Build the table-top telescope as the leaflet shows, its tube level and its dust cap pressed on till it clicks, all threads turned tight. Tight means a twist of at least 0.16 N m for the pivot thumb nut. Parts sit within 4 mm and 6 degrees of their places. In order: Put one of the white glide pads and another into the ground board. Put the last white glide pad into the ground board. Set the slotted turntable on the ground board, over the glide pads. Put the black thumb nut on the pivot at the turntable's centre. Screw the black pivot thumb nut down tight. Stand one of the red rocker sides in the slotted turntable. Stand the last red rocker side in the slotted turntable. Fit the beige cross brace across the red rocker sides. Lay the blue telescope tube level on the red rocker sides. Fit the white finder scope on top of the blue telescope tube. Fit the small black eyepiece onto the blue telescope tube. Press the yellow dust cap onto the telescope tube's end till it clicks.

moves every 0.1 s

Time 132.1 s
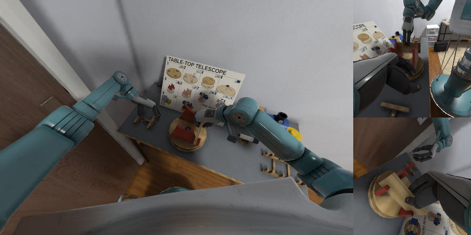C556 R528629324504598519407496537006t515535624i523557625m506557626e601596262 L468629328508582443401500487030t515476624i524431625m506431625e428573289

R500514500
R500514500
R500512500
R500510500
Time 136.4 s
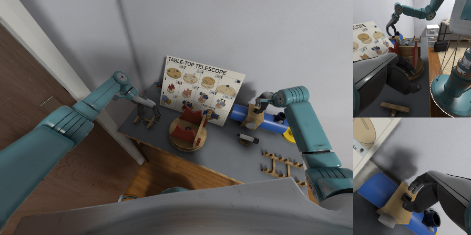C556 R607633352500600500538500593036t515521624i524572625m506572625e603596258 L468629328508582443401500487030t515476624i524431625m506431625e428573289

R500510500
R500505500
hold
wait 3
Rt500505500i500495500m500496500
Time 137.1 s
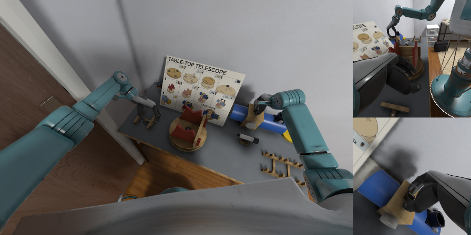C556 R607636352500600500538500593036t515521624i524572625m506572625e603597257 L468629328508582443401500487030t515476624i524431625m506431625e428573289

hold
Rt500505500i500495500m500496500
Rt500504500i500495500m500496500
Rt500504500i500495500m500496500
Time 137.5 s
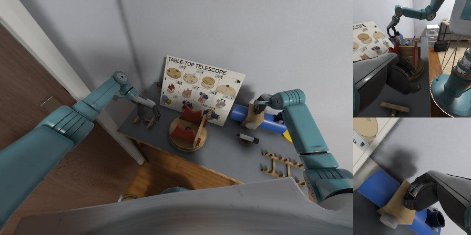C556 R607636352500600500538500593024t515527624i524566625m506567625e603597257 L468629328508582443401500487030t515476624i524431625m506431625e428573289

Rt500504500i500495500m500496500
Rt500504500i500495500m500496500
Rt500504500i500499500m500496500
Rt500499500m500495500
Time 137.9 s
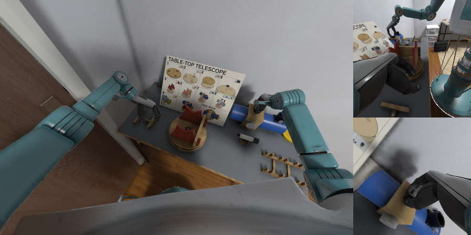C556 R607636352500600500538500593017t515530625i524562626m506562626e603597257 L468629328508582443401500487030t515476624i524431625m506431625e428573289

Rt500505499i500496499m500498499
Rt501516495i499490497m500494497
Rt503526490i498486495m499490495
R500497499t503528488i497485494m499488494
R500490500
R501478499t503527489i497484494
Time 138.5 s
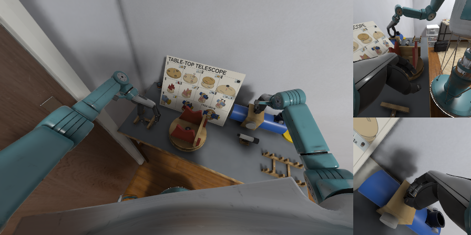C556 R607635352500600499538501593014t515533624i524561625m506561625e603597257 L468629328508582443401500487030t515476624i524431625m506431625e428573288

R502463497
R501452493
R500448489
R497449486500501500500
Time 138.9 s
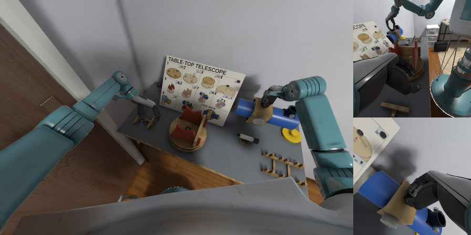C556 R607620350500600500538500593014t515532624i524561625m506561625e607593258 L468629328508582443401500487030t515476624i524431625m506431625e428573289

R492450484
R485453484
R477457485
R468463486
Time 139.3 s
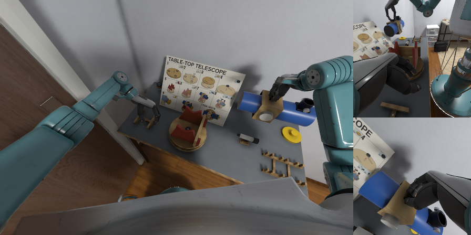C556 R603600343501600500539500592014t515532624i524561625m506561625e610589261 L468629328508582443401500487030t515476624i524431625m506431625e428573289

R462468487e500491519
R457475489e506483520
R453481491e509477523
R451486492e504478527
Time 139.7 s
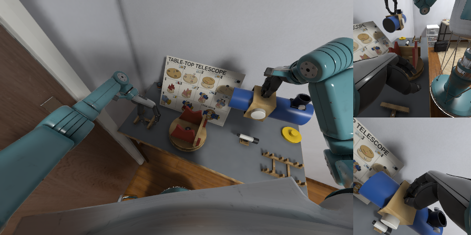C556 R583588337501600500539499592014t515532624i524561625m506561625e612583269 L468629328508582443401500487030t515476624i524431625m506431625e429573289

R450489494e501475532
R449492495e502465535
R449495495500501501500e500459537
R449496496e492457539
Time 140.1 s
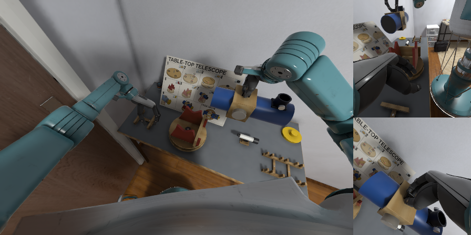C556 R562586334501600500539499592014t515532624i524561625m506561625e612569284 L468629328508582443401500487030t515476624i524431625m506431625e428573289

R450497496e484460539
R450498496e475464538
R449499497e466468537
R449499497e462473533
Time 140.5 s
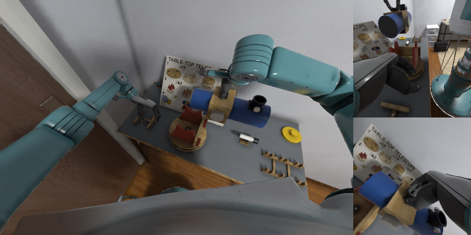C556 R540586333501600500539500592014t515532624i524561625m506561625e601554300 L468629328507582443401500487030t515476624i524431625m506431625e428573289

R450499496e457476529
R451501496e456478524
R454505496e457478519
R465508497e467480512
